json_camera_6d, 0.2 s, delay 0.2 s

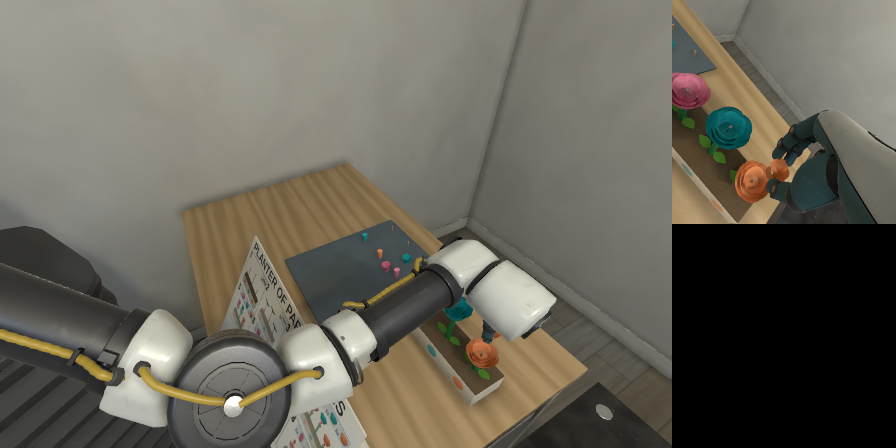R 276 186 559, 4 77 63, 70 -48 53, 20, tips 15 29 125, 24 64 126, 6 65 125, -10 40 65, -21 39 59. Base. Camera 697, -5 -77 -63
{"arm": {"position": [0.276, 0.186, 0.559], "rotation": [-0.712, -0.420, 0.563, 0.701, -0.476, 0.531], "gripper": 0.020, "thumb": [0.015, 0.029, 0.125], "index": [0.024, 0.064, 0.126], "middle": [0.006, 0.065, 0.125], "ring": [-0.010, 0.040, 0.065], "little": [-0.021, 0.039, 0.059]}, "base": [0.000, 0.000, 0.000]}

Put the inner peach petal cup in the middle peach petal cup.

{"arm": {"position": [0.276, 0.188, 0.561], "rotation": [-0.712, -0.418, 0.565, 0.701, -0.476, 0.531], "gripper": 0.017, "thumb": [0.015, 0.031, 0.125], "index": [0.024, 0.063, 0.125], "middle": [0.006, 0.064, 0.125], "ring": [-0.010, 0.040, 0.065], "little": [-0.021, 0.039, 0.059]}, "base": [0.000, 0.000, 0.000]}
